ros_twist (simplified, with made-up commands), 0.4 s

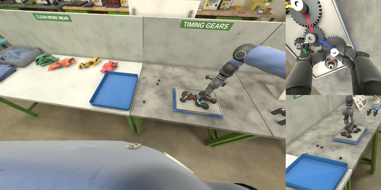R 763 -311 75, 0 1 -100, 94 -34 0, 14, tips 0 -19 176, 15 18 177, -15 17 177. Base. Camera 125 19 717, 55 21 -81, 35 -93 -1

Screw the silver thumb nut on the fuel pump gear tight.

twist: {linear: {x: 0.000, y: 0.000, z: 0.000}, angular: {x: 0.00, y: 0.00, z: 0.00}}
gripper: {position: 0.000}
thumb: {thumb_x: 0.000, thumb_y: -0.052, thumb_z: 0.029}
index: {index_x: 0.000, index_y: 0.042, index_z: 0.020}
middle: {middle_x: 0.000, middle_y: 0.039, middle_z: 0.019}
cmd_vel: {linear: {x: 0.000, y: 0.000}, angular: {z: 0.000}}
